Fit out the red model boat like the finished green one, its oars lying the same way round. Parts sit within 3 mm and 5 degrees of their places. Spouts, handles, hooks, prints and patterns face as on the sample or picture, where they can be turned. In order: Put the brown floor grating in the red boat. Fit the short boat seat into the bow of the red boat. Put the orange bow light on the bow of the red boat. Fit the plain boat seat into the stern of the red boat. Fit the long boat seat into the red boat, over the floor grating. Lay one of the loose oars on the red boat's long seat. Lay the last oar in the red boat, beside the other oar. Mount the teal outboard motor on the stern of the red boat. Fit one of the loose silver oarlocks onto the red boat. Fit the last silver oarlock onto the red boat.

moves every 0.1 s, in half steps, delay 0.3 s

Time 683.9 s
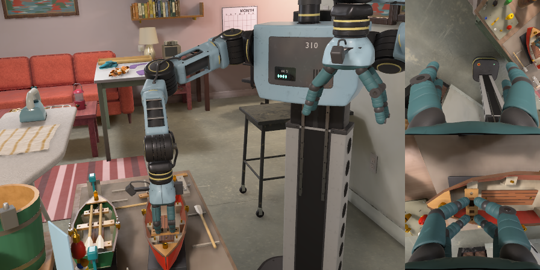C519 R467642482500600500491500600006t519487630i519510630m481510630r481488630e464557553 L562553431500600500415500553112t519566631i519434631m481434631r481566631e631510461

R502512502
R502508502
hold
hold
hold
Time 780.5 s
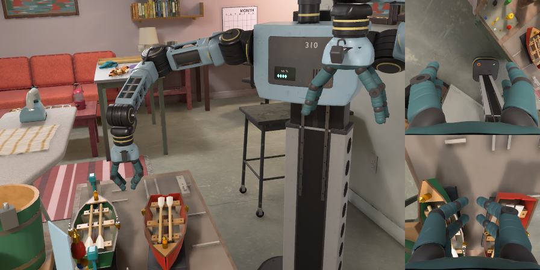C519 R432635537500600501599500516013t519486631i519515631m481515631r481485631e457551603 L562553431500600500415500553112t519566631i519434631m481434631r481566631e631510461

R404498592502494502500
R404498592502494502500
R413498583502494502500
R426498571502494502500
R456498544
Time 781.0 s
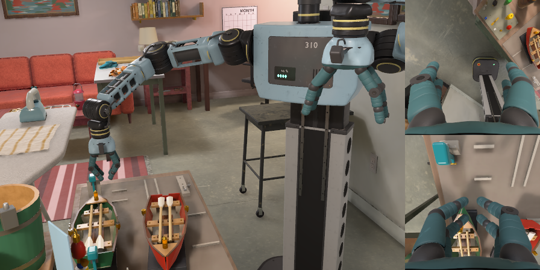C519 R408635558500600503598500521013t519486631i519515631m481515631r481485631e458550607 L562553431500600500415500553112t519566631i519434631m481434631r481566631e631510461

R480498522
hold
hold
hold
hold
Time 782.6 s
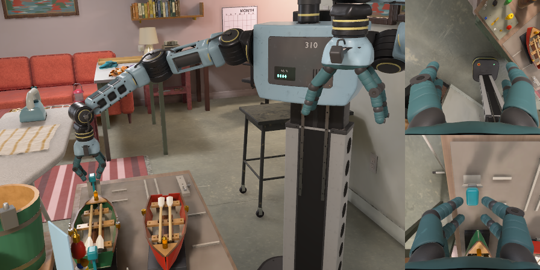C519 R395642569500600507597499522030t519477631i519523631m481524631r481477631e457555600 L562553431500600500415500553112t519566631i519434631m481434631r481566631e631510461

hold
hold
hold
hold
hold
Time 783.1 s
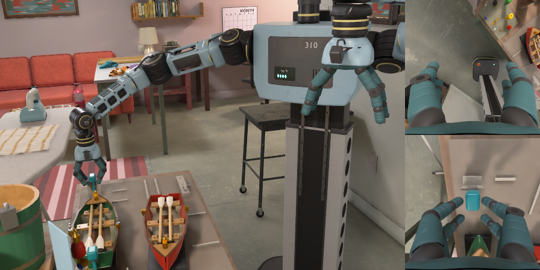C519 R395646570499600507598499522031t519477631i519524631m481524631r481477631e457556598 L562553431500600500415500553112t519566631i519434631m481434631r481566631e631510461

hold
R504496502
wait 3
Rt500506500i500493500m500495500r500506500
R502498500t500503500i500496499m500498500r500504499
Rt500509498i500486496m500487497r500514496
Rt500505500i500494500m500496500r500505500
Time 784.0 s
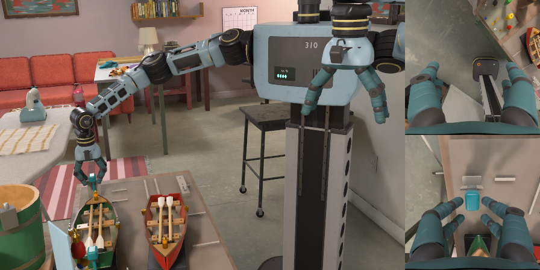C519 R395645570499600507598499522031t519477631i519523631m481523631r481477631e457556598 L562553431500600500415500553112t519566631i519434631m481434631r481566631e631510461

Rt500500501i500501500m500496500
Rt500499500m500498501r500501501
Rm500497501r500502501
Rt500504499i500496499m500498500r500503499
Rt500513496i500483494m500487494r500514494
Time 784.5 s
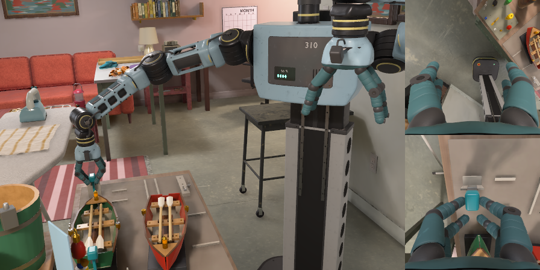C519 R395646570499600507598499522021t519482632i519518631m481516630r481485630e457556598 L562553431500600500415500553112t519566631i519434631m481434631r481566631e631510461

Rt500520492i500472488m500477488r500524487
Rt500522490i500468483m500474484r500526484
Rt500520490m500481488r500519488
Rt500521490i500468483m500481488r500519488
Rt500520491m500481489
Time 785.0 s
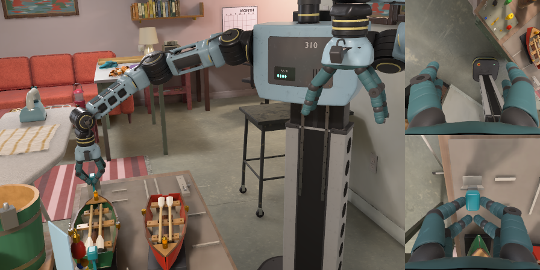C519 R395646570499600507598499522018t519484631i519518631m481507628r481495627e457556598 L562553431500600500415500553112t519566631i519434631m481434631r481566631e631510461

hold
hold
R504482500
R506468497500498500500
R516454494500482498500
R531452489500464496500
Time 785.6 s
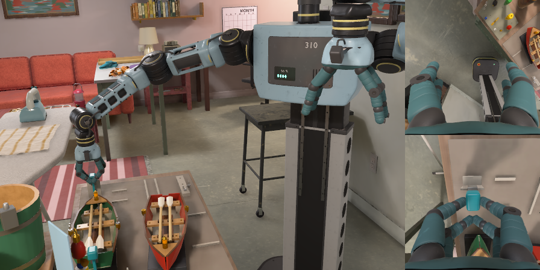C519 R395645570499600507598499522017t519484630i519518631m481506627r481496627e457556598 L562553431500600500415500553112t519566631i519434631m481434631r481566631e631510461

R547458485500442496500
R556468481497426494500
R564478480497418494500
R566484480497414494500
R568486479497414494500
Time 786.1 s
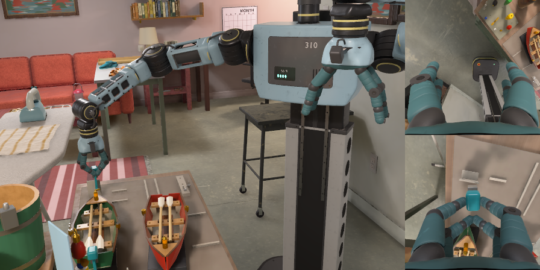C519 R401637568499600507590498544017t519484630i519518631m481506627r481496627e457551604 L562553431500600500415500553112t519566631i519434631m481434631r481566631e631510461

R568488479499412494500
R568490479499412494500
R568490479499414494500
R566492480497414494500
R568494479497414494500
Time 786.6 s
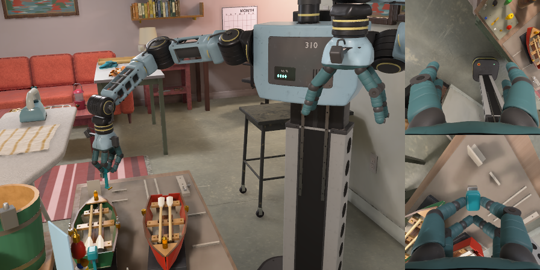C519 R414634564498600505545496589017t519484630i519518631m481506627r481496627e460546613 L562553431500600500415500553112t519566631i519434631m481434631r481566631e631510461

R568496479497414494500
R568496479500414496500
R566498480500414496500
R566500480498414496500
R568502479498414496500
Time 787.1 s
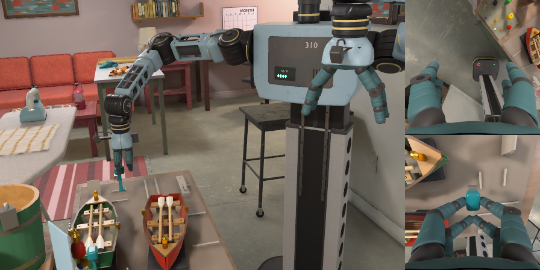C519 R429633559499600504482496598017t519484630i519518631m481506627r481496627e462543617 L562553431500600500415500553112t519566631i519434631m481434631r481566631e631510461

R569502481498414496500
R568504479498414496500
R566504480498414496500
R566506480498414498500
R567508482498416498500
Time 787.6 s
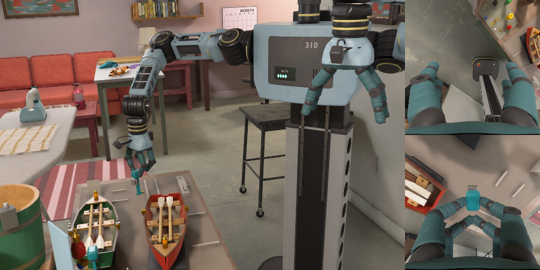C519 R443633555499600502426498567017t519484630i519518631m481506627r481496627e462542619 L562553431500600500415500553112t519566631i519434631m481434631r481566631e631510461

R566508480498416498500
R563508482498422498500
R543506488500444500500
R522502494500472500500
R508500499
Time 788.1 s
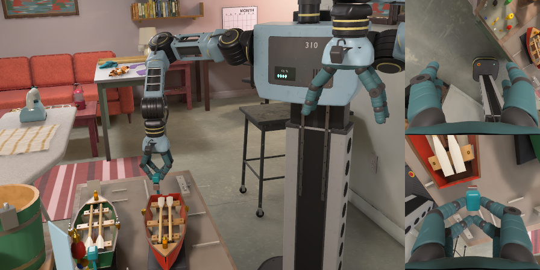C519 R457635551500600501400500509017t519484630i519518631m481506627r481496627e462543618 L562553431500600500415500553112t519566631i519434631m481434631r481566631e631510461

hold
hold
hold
hold
hold
hold
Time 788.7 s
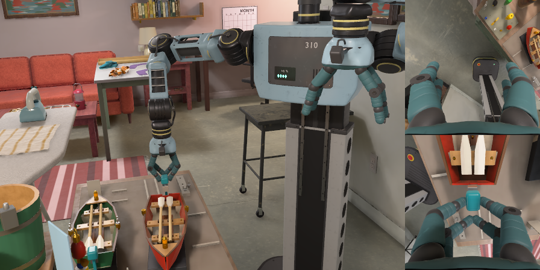C519 R461636550500600500400500491017t519484630i519518631m481506627r481496627e462544617 L562553431500600500415500553112t519566631i519434631m481434631r481566631e631510461

R500500502
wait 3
R502502498498500500500
R502506496
R503508494496500502500
R503510494t500519492i500467482
R504514496
R502516498
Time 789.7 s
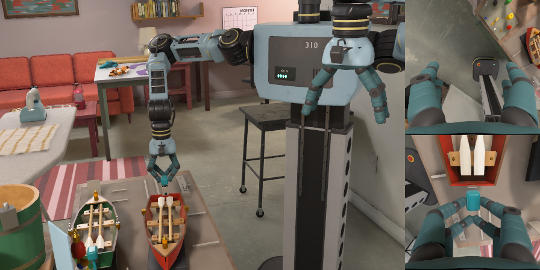C519 R461637549500600500400500491017t519484630i519518631m481506627r481496627e461544617 L562553431500600500415500553112t519566631i519434631m481434631r481566631e631510461

R502518500
R502518502
R502520502
R502520502
hold
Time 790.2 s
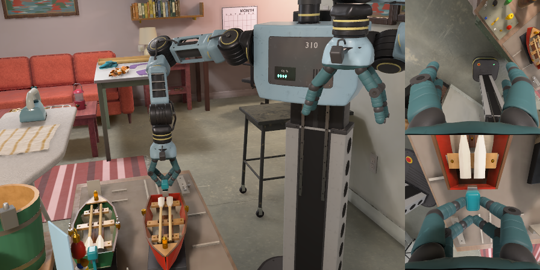C519 R461640548499600499400499491017t519484630i519517631m481506627r481496627e461546615 L562553431500600500415500553112t519566631i519434631m481434631r481566631e631510461

hold
hold
R502506500500500500500
hold
hold
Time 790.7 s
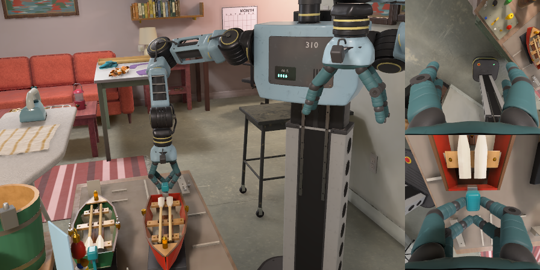C519 R461642549499600498400499492017t518484630i519518631m481506627r481496627e461547615 L562553431500600500415500553112t519566631i519434631m481434631r481566631e631510461

hold
R502502500
R502500500
R502496500
R502494500
R502492500
R502490500
